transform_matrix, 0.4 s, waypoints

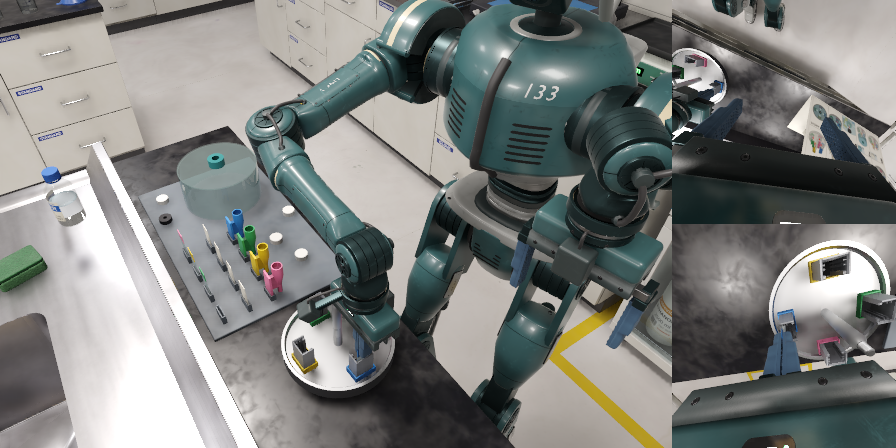R 430 23 99, 0 0 -100, -16 -99 0, 0. L 334 249 325, 0 0 -100, 0 100 0, 110. Base. Camera 771 355 797, -49 -55 -67, -73 68 -3
right matrix: 0.988 -0.156 -0.002 0.430 -0.156 -0.988 0.001 0.023 -0.003 -0.001 -1.000 0.099; gripper: 0.000
left matrix: -1.000 -0.002 0.002 0.334 -0.002 1.000 0.000 0.249 -0.002 0.000 -1.000 0.325; gripper: 0.110
base: 0.000 0.000 0.000

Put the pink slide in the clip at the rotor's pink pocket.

right matrix: 0.987 -0.162 -0.002 0.430 -0.162 -0.987 0.001 0.023 -0.002 -0.001 -1.000 0.100; gripper: 0.015
